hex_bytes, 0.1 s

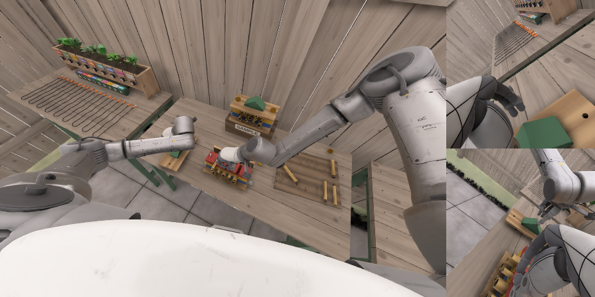R 16 616 306, 0 100 1, -90 -1 44, 0, tips 18 42 122, 20 60 124, 7 47 77, -11 43 69. L -267 677 492, -4 100 1, 93 4 -38, 63, tips 12 -11 134, 25 -91 135, 7 -90 136, -11 -43 71. Base. Camera 771, 0 83 55, 100 0 0

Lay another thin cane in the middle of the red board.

76E6CA7FC800800800FC17FD7D47F57FF8287F5800800800800800800800800800800800800639800800800800800800800800800800800800800800800
